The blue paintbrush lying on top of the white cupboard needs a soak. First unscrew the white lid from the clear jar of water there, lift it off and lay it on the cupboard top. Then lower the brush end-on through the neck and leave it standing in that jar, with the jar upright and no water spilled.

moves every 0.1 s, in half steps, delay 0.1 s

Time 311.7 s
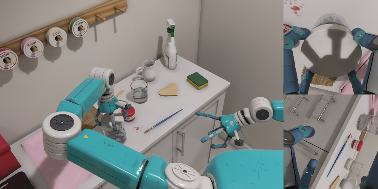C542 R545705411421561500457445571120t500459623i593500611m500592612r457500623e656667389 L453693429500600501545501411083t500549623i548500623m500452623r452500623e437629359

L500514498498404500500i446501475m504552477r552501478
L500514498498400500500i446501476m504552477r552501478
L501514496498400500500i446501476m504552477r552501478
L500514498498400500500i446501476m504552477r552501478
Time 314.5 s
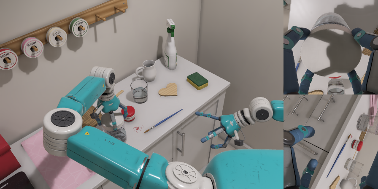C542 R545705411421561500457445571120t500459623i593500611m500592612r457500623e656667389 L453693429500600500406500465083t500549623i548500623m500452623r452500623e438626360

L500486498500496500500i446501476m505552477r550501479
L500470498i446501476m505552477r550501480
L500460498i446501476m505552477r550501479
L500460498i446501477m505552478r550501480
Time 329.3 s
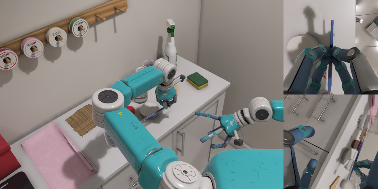C542 R545705411421561500457445571120t500459623i593500611m500592612r457500623e656667389 L508699454506598517598497481001t500507623i507500623m500493624r491500623e460637389

L480384473519512456500
L474384470519512456500
L466390469519512456500
L456392467517514454500e450476416
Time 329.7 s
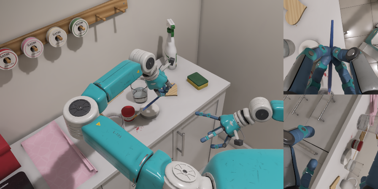C542 R545705411421561500457445571120t500459623i593500611m500592612r457500623e656667389 L504671448541586530590468469001t500507623i507500623m500493624r491500623e442630369

L438404465517514452500
L422416464515512452500
L406438464513512453500
L400456465513514455500
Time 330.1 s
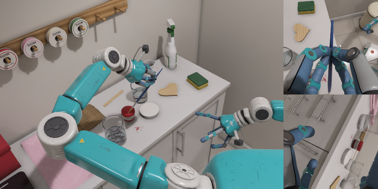C542 R545705411421561500457445571120t500459623i593500611m500592612r457500623e656667389 L493653442567565535573447457001t500507623i507500623m500493624r491500623e436627355

L399468469514512460500
L409480472511510465500
L430488480508508475500
L453494487504504484500
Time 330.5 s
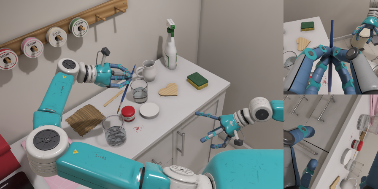C542 R545705411421561500457445571120t500459623i593500611m500592612r457500623e656667389 L470645434587537533549432446001t500507623i507500623m500493624r491500623e432627345

L479498493
L494498497500502498500
hold
L500498500500500500500
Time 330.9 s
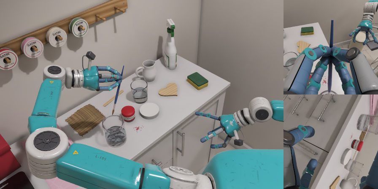C542 R545705411421561500457445571120t500459623i593500611m500592612r457500623e656667389 L466645433589532532545431444001t500507623i507500623m500493624r491500623e432628345

hold
hold
L500514498
L498532498
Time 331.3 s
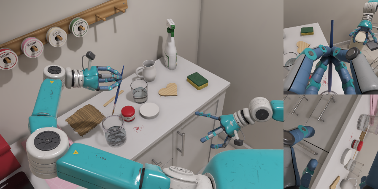C542 R545705411421561500457445571120t500459623i593500611m500592612r457500623e656667389 L466646433589532532545431444001t500507623i507500623m500493624r491500623e432628345

L496548497500500502500
L495558495499500504500
L495562495497500504500
L492562497497500506500e499514504
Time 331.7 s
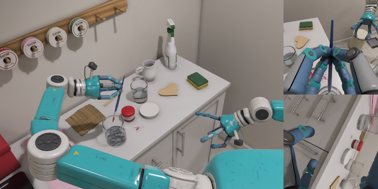C542 R545705411421561500457445571120t500459623i593500611m500592612r457500623e656667389 L465659432589534532546431445001t500507623i507500623m500493624r491500623e432631345

L492562497499500508500e501510510
L495562495499500508500
L495562495497500506500
L492560497497500506500
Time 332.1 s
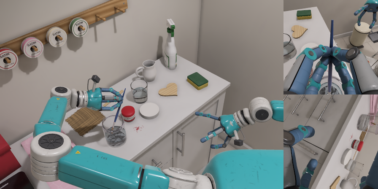C542 R545705411421561500457445571120t500459623i593500611m500592612r457500623e656667389 L463673432587539531550432446001t500507623i507500623m500493624r491500623e432634347

L494548497499500506500
L496536497499500504500
L496526497
L498520498500500502500
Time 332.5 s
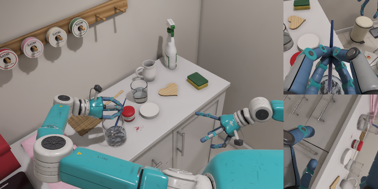C542 R545705411421561500457445571120t500459623i593500611m500592612r457500623e656667389 L462682432586541531552433446001t500507623i507500623m500493624r491500623e432638348

L498510498
hold
hold
hold
